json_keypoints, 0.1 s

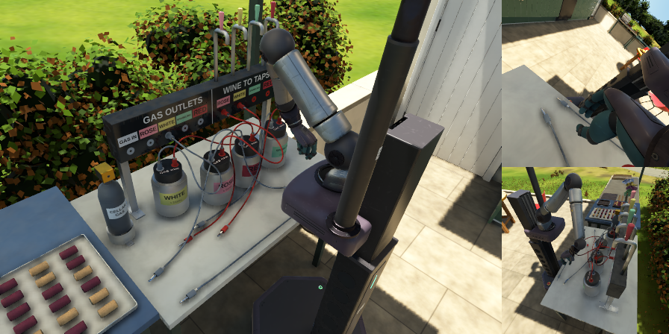R 320 -205 190, 3 -5 -100, -99 -13 -2, 20, tips 15 29 124, 24 64 126, 6 64 126, -10 40 66, -22 39 59. Base. Camera -287 766 993, 53 -57 -62, -70 -71 5
{"arm": {"points": [316.4, -198.7, 310.3, 339.3, -202.3, 190.9, 300.0, -207.2, 190.1], "thumb": [14.8, 29.5, 124.3], "index": [23.5, 64.1, 125.8], "middle": [6.0, 64.0, 125.5], "ring": [-9.7, 40.0, 66.2], "little": [-21.7, 39.3, 59.5]}, "base": [0.0, 0.0, 0.000]}

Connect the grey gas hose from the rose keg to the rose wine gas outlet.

{"arm": {"points": [318.2, -229.7, 258.8, 338.2, -238.0, 139.2, 298.9, -234.5, 138.9], "thumb": [14.8, 29.7, 124.4], "index": [24.4, 64.6, 125.1], "middle": [6.0, 63.1, 124.7], "ring": [-9.8, 40.0, 65.7], "little": [-21.1, 39.4, 59.1]}}
